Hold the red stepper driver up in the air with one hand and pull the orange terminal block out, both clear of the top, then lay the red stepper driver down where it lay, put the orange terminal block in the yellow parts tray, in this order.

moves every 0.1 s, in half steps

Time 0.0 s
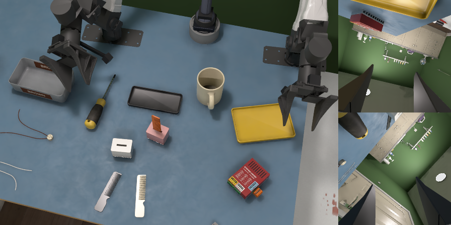C561 R432760415504517401580440493075 L580763388481521404598512483075

hold
L492512500517512485500
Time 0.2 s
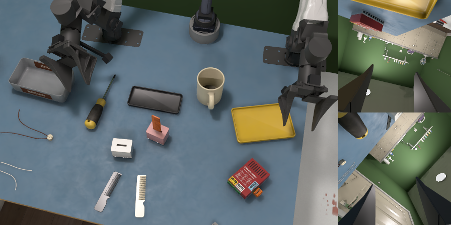C561 R432760415504517401580440493075 L580763388481521404598512483075

L479532497540530463500
L462538489562548443500
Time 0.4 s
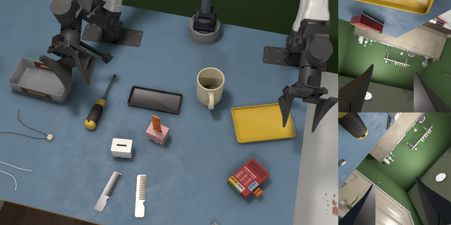C561 R432760415504517401580440493075 L579762386478528407598507479075

L447540481573564431500
L438544477576572433500
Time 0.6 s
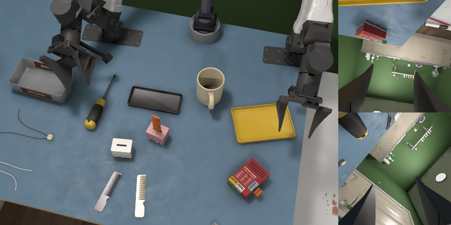C561 R432760415504517401580440493075 L574762381471545415594497466075

L438546475571572440500
L439554479566566450500
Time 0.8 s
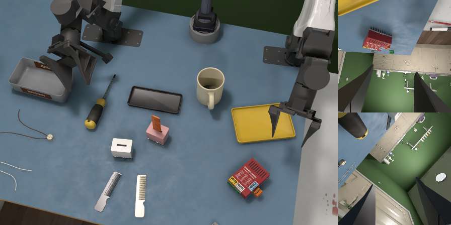C561 R432760415504517401580440493075 L569763375466560428587490451075

L444560482558558460500
L451562486548546469500
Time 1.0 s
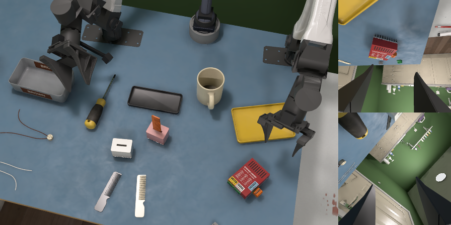C561 R432760415504517401580440493075 L564766371463571440578489439075

L460558490538536478500
L471550493529524484500
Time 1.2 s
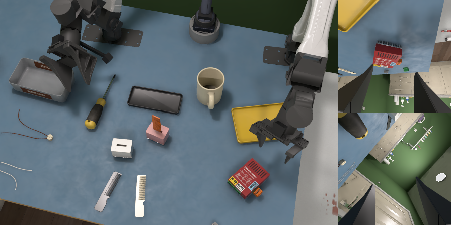C561 R432760415504517401580440493075 L560770369463578450573491432075

L480538495
L487526499
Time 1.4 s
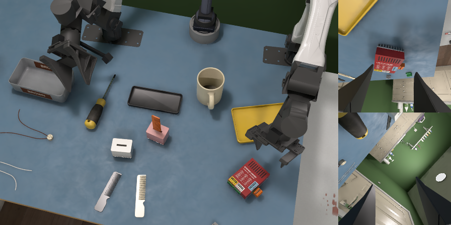C561 R432760415504517401580440493075 L559773368463581455570492429075

L493516504508506498500
hold
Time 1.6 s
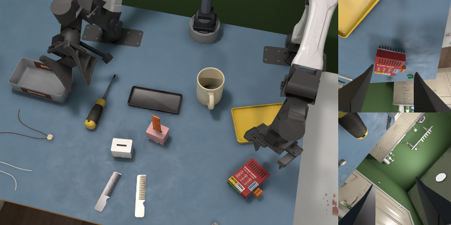C561 R432760415504517401580440493075 L558774369463582456570493429075

hold
L496504501
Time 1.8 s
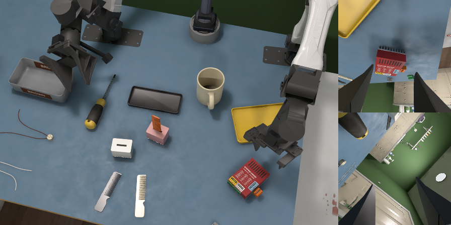C561 R432760415504517401580440493075 L558774369463582456570493428075

L482514494504506499500
L469528485507508496500
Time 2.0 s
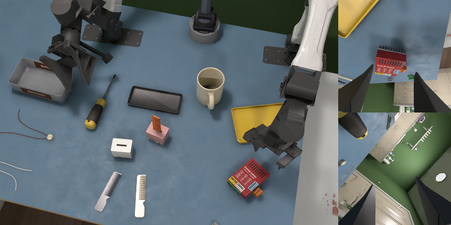C561 R432760415504517401580440493075 L557775368463582457569494428075

L462542479511508495500
L465554478513508495500
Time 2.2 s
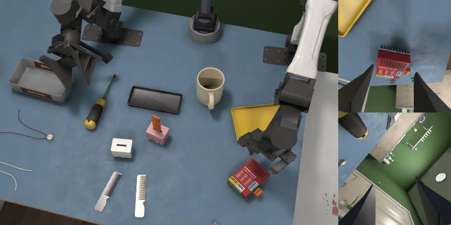C561 R432760415504517401580440493075 L555777366462583459568495426075

L472558480515506494500
L477558483513504495500
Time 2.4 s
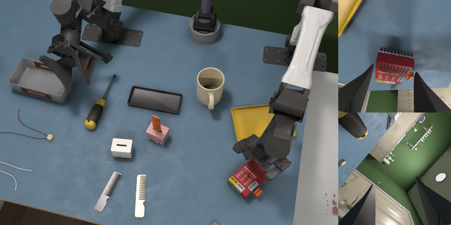C561 R432760415504517401580440493075 L552781364463585462566496425075

L482548488511504495500
L486538493509504496500
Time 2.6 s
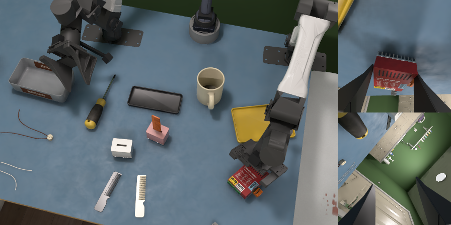C561 R432760415504517401580440493075 L550786363463587466565498424075

L493524496
hold
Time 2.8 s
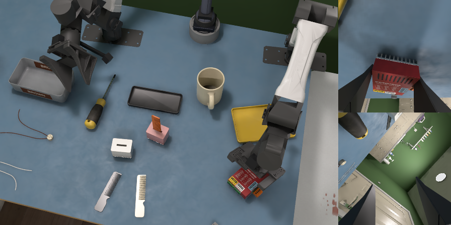C561 R432760415504517401580440493075 L549788362464587467565499424075

hold
hold
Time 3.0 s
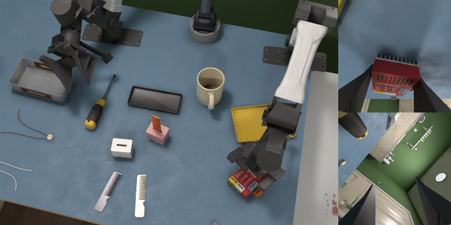C561 R432760415504517401580440493075 L549788362464587467565499424075

R503506503502498499500 L501504504501500498460
R513510503507494496500 L502498506503500497460
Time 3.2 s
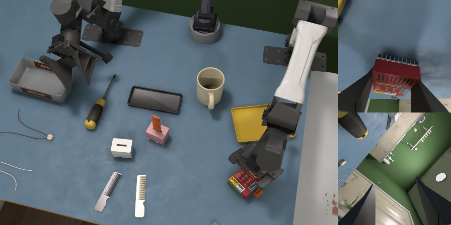C561 R432760415504517401580440493075 L549788362464587467565499424066

R541506489516476492500 L508478514509500496460
R576498474525456485500 L512448524514502492490
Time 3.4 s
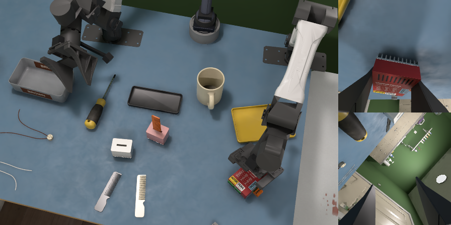C561 R434760414509519402579439495075 L550787363464588469565499424066

R617482455533434483500 L510408524513508493490
R650470449537418482460 L508374529504518493490
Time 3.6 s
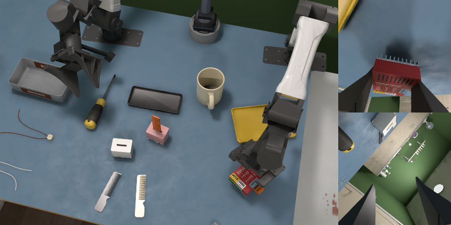C561 R442757409525524406577437504075 L550780363465589470564500424066

R669464450541410481500 L503356543490540494500
R679462458541408483500 L496356563478562493500
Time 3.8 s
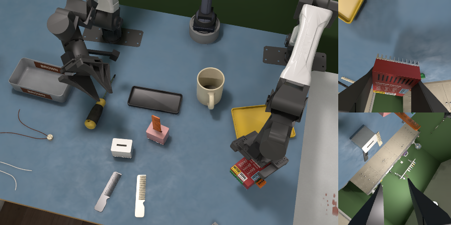C561 R454752403546529416573434517037 L549769364464588469559496419066

R684468475543410483500 L491380587469580493500
R686468493542412485500 L487404601463592493500
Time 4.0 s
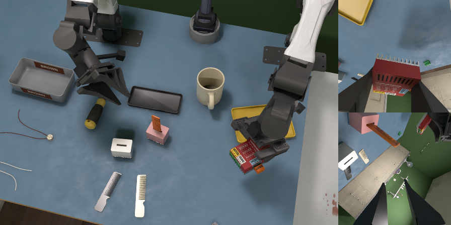C561 R464749400560533427568431524035 L549761368461586469549491413066

R688474509542416485500 L485436609459598492500
R684476523540418488500 L483458612457598493500
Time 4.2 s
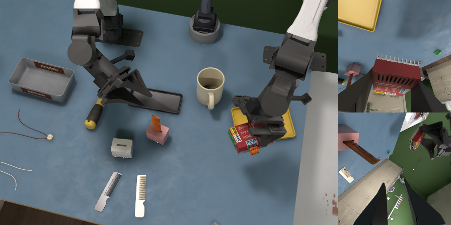C561 R478746397575536444560427533035 L548755377456585470530482406066

R676484535538424488500 L485474609455598493500
R664486542535430491500 L486484605451596496500
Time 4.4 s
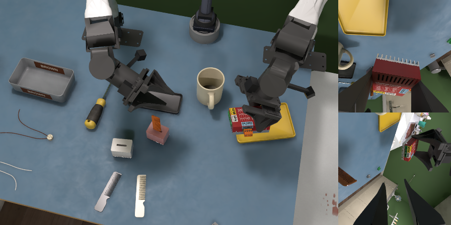C561 R492744398585538463551423538035 L548753387452583473508474404066

R647492549531438492500 L485492595452590498500
R628494547526446495500 L485496586452584500500
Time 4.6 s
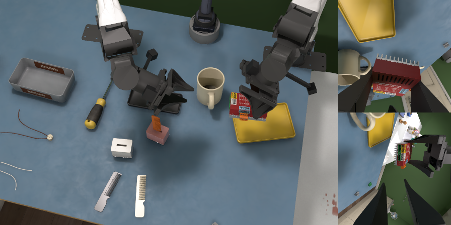C561 R504743400590538480543420541035 L548754396448582477487466407066

R612498543520456497500 L486500572455574503500
R598504537516462498500 L486502559460564504500
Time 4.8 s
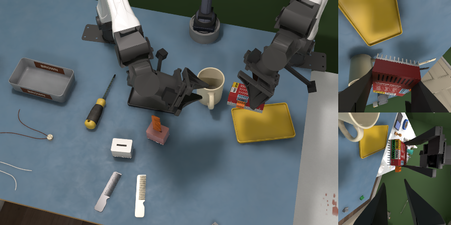C561 R516742403592538495536417543035 L549755405444580480468456416066

R580512531512470499500 L487504547466552505500
R564516523508478500500 L488502532472540505500
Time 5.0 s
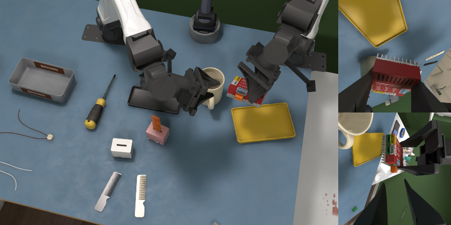C561 R522743405593538503533416543035 L549756409442579482458452423066

R546516519506484500500 L488498518
R533512514504488499500 L488494503486514508500
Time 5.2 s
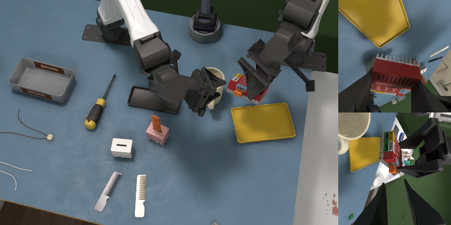C561 R525744406592538507532416543035 L549757411441579482454450427066

R519508511 L486490495
hold
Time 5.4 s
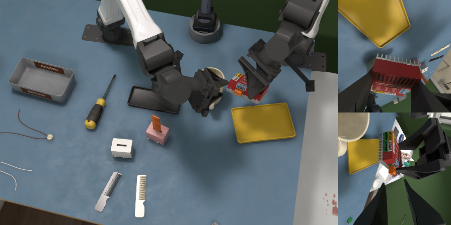C561 R528745407592538509531415543035 L549757412441579482453449428066

hold
hold
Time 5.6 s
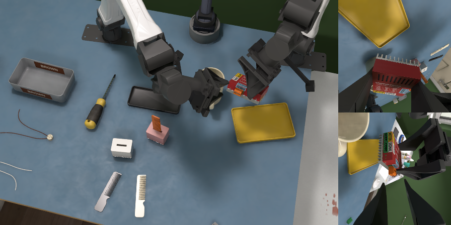C561 R528745407592538509531415543035 L549757412441578482453448428066

R512516497506486484500
R521528494511474472500
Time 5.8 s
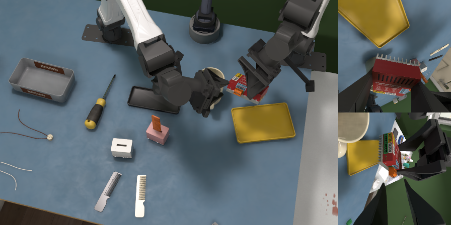C561 R528745407592537510530415543035 L549757412441578482453448428066

R530532496511472470500
R536518505506474474500
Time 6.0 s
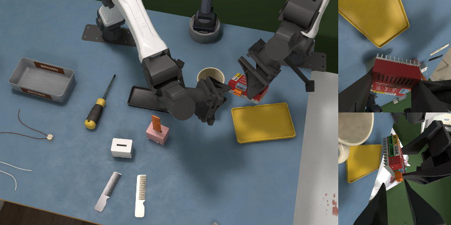C561 R530751406593531519522410539035 L549757412441578482453448428066

R540502510499478480500
R543500514496482486500
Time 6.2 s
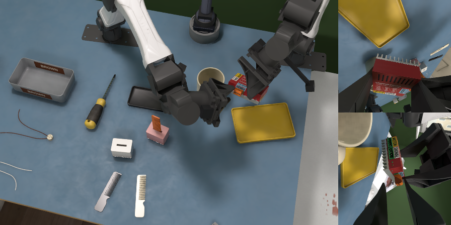C561 R533751407593527524516409539035 L549757412441578482453448428066

R540504510496486491500
R531506508497488495465
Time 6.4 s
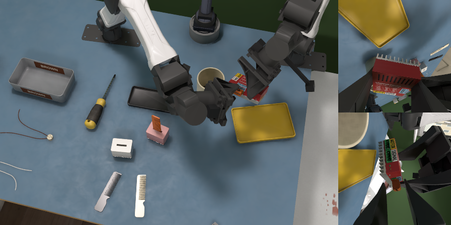C561 R536751408593525527513409540035 L549757412441578482453448428066

R522506505
hold
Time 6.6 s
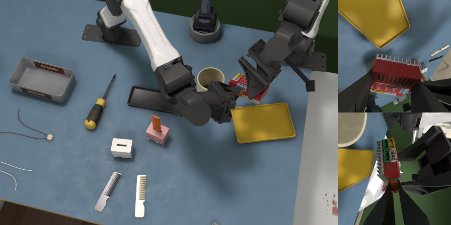C561 R538751408593525528512410541012 L550758412441579482453449428066

R507504502498498499500
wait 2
R503500495495500497500 L494498508503504503500
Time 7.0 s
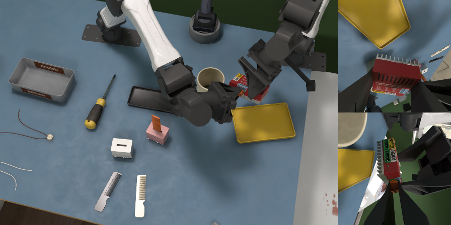C561 R538751408593524528511410541012 L550758412442579482453449428066

R501498487491502496500 L506510523512504497500
R501496481487502497500 L519522541523504492500
R500494475484504496500 L532534560531504486500
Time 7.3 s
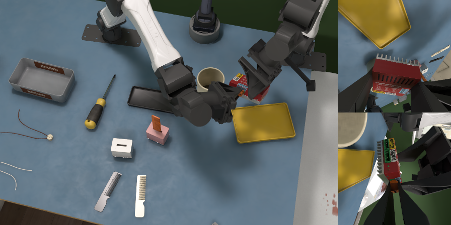C561 R538751408593524528511410541012 L550758412442579483453450427066

R501492471480504495500 L543544580540504479500
R500492467478506493500 L554554598547504473500
R498490461476506494500 L567560615556502467500
R497488455471508493500 L580568632565502463500
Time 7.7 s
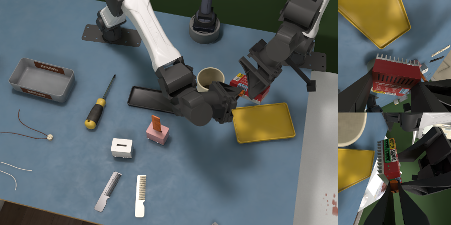C561 R537751407593524527511410542012 L550758413442580484452451427066

R497486449469508492500 L593572652573500456500
R496484445465510491500 L605576667580500450500
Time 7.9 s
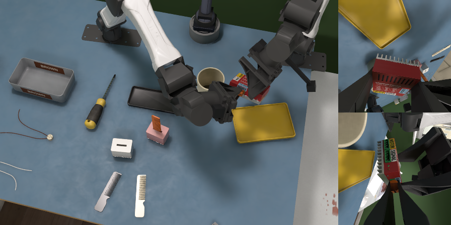C561 R537751407593525527512410542012 L550759413442580485452451427066

L608574668582498450500
R498484445
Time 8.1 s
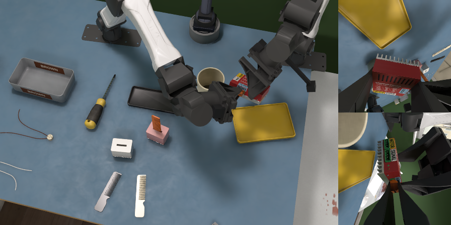C561 R537751407593525527512410542012 L550759414442580486451452427066

hold
L607570665
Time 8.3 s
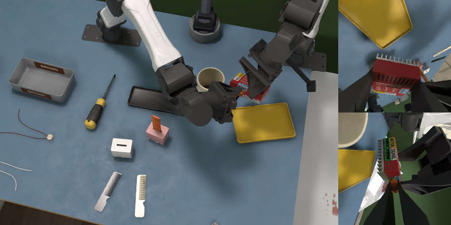C561 R537751407593525526512410542012 L551759414442581487451453426066

L607568665
R503484462473506492500 L578538625559498464500
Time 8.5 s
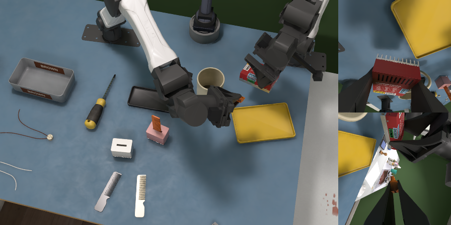C561 R537750401595524521511414551012 L562768430459590510446484417066

R503490479483504496500 L541510570532500481500
R499490482485504498500 L528506551524500488500
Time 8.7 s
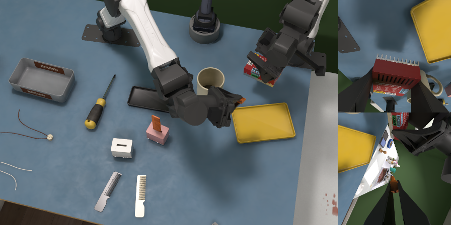C561 R537750400595524520511416552012 L564768434463591516445492417066

R499490482487504497500 L522504546520500491500
R498492486487502497500 L518502537516498492500
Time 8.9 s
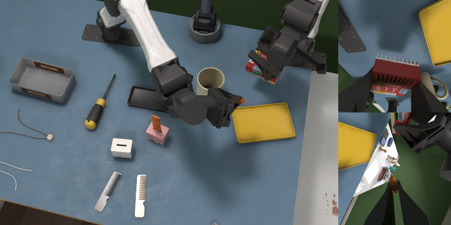C561 R537749400595524519511416554012 L566769437465592519445496416066

hold
hold
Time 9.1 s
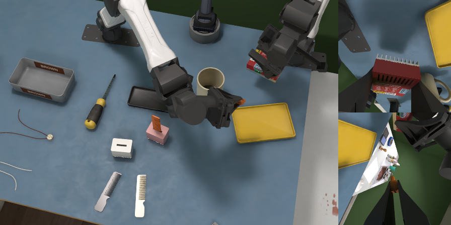C561 R537749399595524518511417554012 L567769438466592521445499416066

R500494492
hold
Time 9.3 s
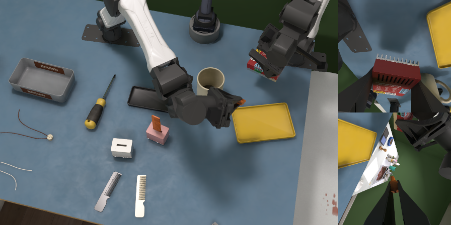C561 R537749399595524518510417555012 L567769439467592522445500416066

R498496494497504503500 L496498501504494501500
R489508497512520524500 L486488469502474499500
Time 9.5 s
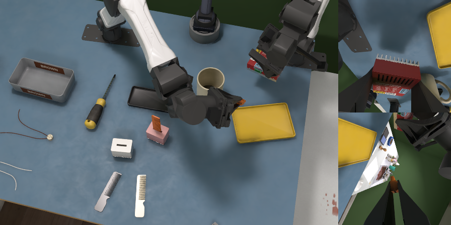C561 R537749399595524518511417555012 L567769439467592522446501416066

R476520502530536546500 L472476431499450498500
R464526511542548559500 L456464387495428497500
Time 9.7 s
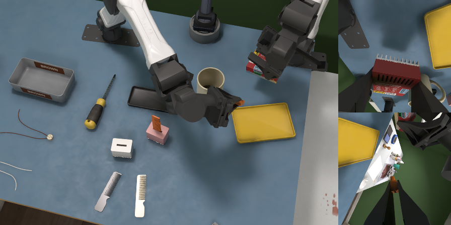C561 R536749399594531513520417552012 L566767435466592520454502411066

R453530518548552566500 L445458353491412498500
R450528523545550563500 L442460331490404501500
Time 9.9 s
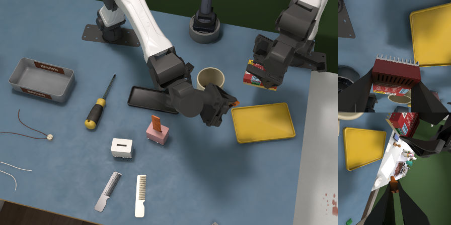C561 R533750400590543506537416540012 L562764424464593512472501404066

R451522525539544554500 L441466321488402503500
R457516526530534544500 L444474316489402507500
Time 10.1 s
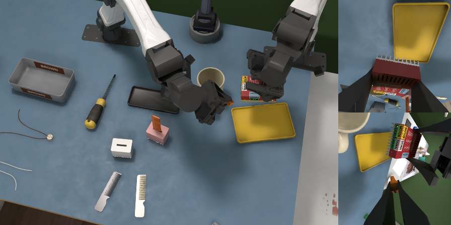C561 R531751401586551502547418532012 L559762415463593504488500401066

R464510522523526533500 L447482311490402511500
R477504514 L450492308489402515500
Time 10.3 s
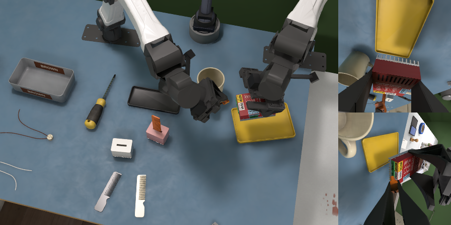C561 R528751402582558499556421525012 L555761402462593495510498401066

R488500509509510512500 L454504305488406518500
L459518308487412520500
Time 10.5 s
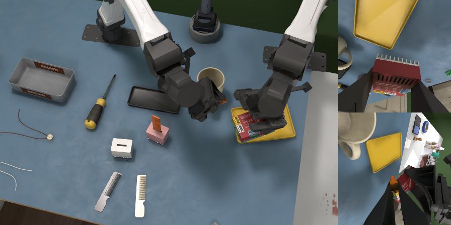C561 R527752403579561498560423520012 L552762385462591483536497407066

L464534313485420522500
R499496502501502502500 L472552338485436520500
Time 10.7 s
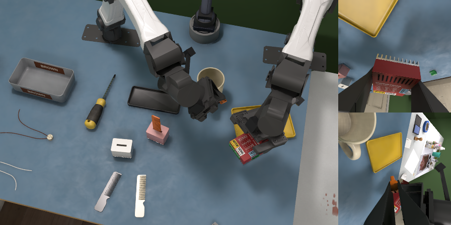C561 R527752403579561498560423520012 L550764376463590476549497413066

L478570367484452519500
L485580411487472512500
